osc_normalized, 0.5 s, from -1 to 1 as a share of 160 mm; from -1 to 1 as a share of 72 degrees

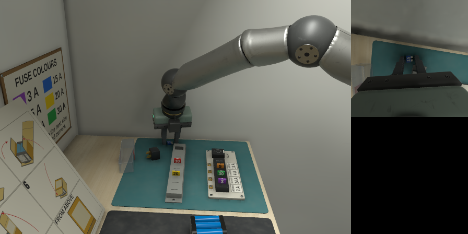R 678 -333 15, 9 -34 -94, -97 -25 0, 28. Camera 603 585 464, 6 -93 -37, -100 -7 1

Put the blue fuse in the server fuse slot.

[0.000, 0.000, 0.000, 0.000, 0.000, 0.000, 0.87]
